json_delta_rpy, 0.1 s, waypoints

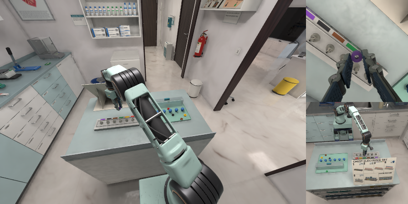R 604 299 994, 0 -1 -100, 80 -59 0, 22. Base. Camera 2 122 1572, 72 -11 -68, -16 -99 0

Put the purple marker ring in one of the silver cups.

{"arm": {"position": {"x": -34.1, "y": 95.7, "z": -1.9}, "rotation": {"roll": 0.5, "pitch": -0.1, "yaw": 15.1}, "grip": 0.10}, "base": {"forward": 0.5, "left": 0.1, "turn_left": 0.0}}
